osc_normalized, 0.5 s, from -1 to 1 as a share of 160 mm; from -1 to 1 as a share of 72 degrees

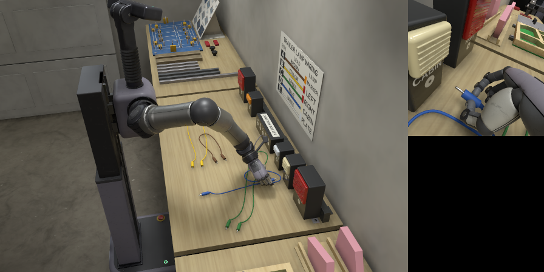R 520 -310 850, 51 -1 -86, -4 -100 -1, 2, tips 17 29 90, 17 48 92, 5 39 52, -8 37 47. Base. Camera 112 -1310 1845, 12 80 -59, 98 -18 -4

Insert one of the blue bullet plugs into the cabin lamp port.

[0.142, 0.033, 0.000, -0.008, 0.135, 0.031, 1.00, 0.000, 0.000, 0.000, 0.000, 0.000, 0.000, 0.000, 0.000, 0.000, 0.000, 0.000, 0.000, 0.000, 0.000, 0.000]
